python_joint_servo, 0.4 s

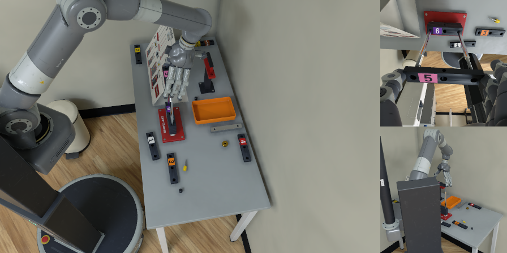R joints 39 40 4 83 -22 92 82, 516 -290 1091, -20 30 -93, -83 -55 0, 143, tips 0 -84 176, 30 95 177, 0 82 178, -30 95 176. Torso joints 874. Base. Camera -211 -670 1981, 51 20 -84, 40 -92 3
arm.servo_j([0.681, 0.704, 0.074, 1.441, -0.393, 1.604, 1.431])
arm.gripper.move(0.143)
arm.move_thumb(0.000, -0.084, 0.176)
arm.move_index(0.030, 0.095, 0.177)
arm.move_middle(0.000, 0.082, 0.178)
arm.move_ring(-0.030, 0.095, 0.176)
torso.move(0.874)
base.move(0.000, 0.000, 0.000)

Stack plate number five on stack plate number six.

arm.servo_j([0.682, 0.733, 0.072, 1.436, -0.378, 1.580, 1.432])
arm.gripper.move(0.128)
arm.move_thumb(0.000, -0.047, 0.180)
arm.move_index(0.030, 0.095, 0.176)
arm.move_middle(0.000, 0.024, 0.179)
